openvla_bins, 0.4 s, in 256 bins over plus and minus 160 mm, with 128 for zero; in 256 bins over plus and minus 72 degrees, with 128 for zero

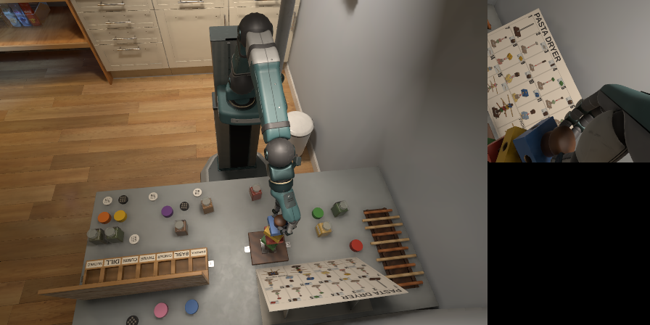R 111 178 794, -22 58 79, 45 78 -44, 28, tips 11 24 124, 22 68 125, 4 66 124. Base. Camera 1115, 3 -51 -86

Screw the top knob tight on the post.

127 128 128 132 147 136 33 130 128 127 128 128 128 128 128 128 128 128 128
